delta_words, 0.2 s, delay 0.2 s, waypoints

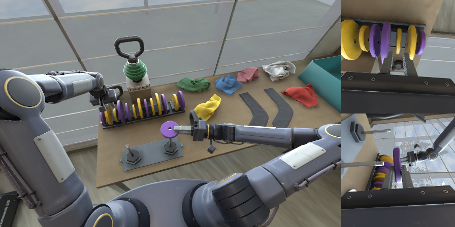R 28 562 329, -99 6 9, -6 -100 -1, 14. L -320 590 488, -6 97 23, -97 0 -25, 22. Base. Camera 756, 0 80 60, 100 0 0

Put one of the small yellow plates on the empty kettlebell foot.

R down 19 near 7 tipnear 1 tipleft 3 close 14 L up 1 tipaway 0 B500500500
